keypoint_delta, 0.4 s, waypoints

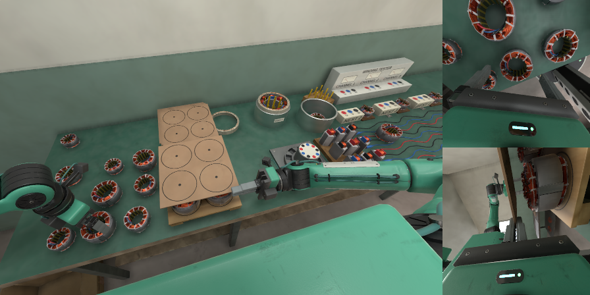R 43 489 241, -97 0 -26, 0 100 -1, 3. L -382 529 168, 0 100 -1, 93 0 -38, 110. Base. Head -16 50. Camera 613, 0 77 64, 100 0 0

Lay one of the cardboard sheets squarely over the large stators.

R501511494499504500499495500 L500500501 B500500500
